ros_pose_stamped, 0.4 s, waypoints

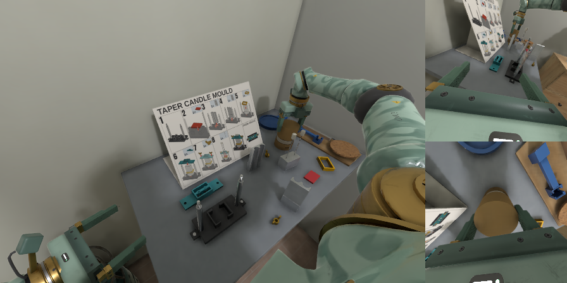R 413 -695 100, -1 0 -100, -55 -84 0, 78. L 416 -6 132, 22 -95 -22, -97 -23 2, 110. Base. Head -39 40. Camera 151 -54 535, 59 -48 -65, -63 -78 0
right_pose: {position: {x: 0.4134, y: -0.6953, z: 0.0996}, orientation: {x: 0.959, y: -0.285, z: -0.004, w: 0.001}}
right_gripper: {position: 0.0778}
left_pose: {position: {x: 0.4156, y: -0.0059, z: 0.1317}, orientation: {x: 0.616, y: -0.481, z: 0.484, w: 0.394}}
left_gripper: {position: 0.1100}
base: {forward: 0.0000, left: 0.0000, turn_left: 0.000}
head: {pan: -0.680, tilt: 0.701}

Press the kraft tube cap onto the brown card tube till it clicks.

right_pose: {position: {x: 0.4132, y: -0.6949, z: 0.0899}, orientation: {x: 0.959, y: -0.284, z: -0.004, w: 0.002}}
right_gripper: {position: 0.0749}
left_pose: {position: {x: 0.4157, y: -0.0060, z: 0.1317}, orientation: {x: 0.616, y: -0.481, z: 0.484, w: 0.394}}
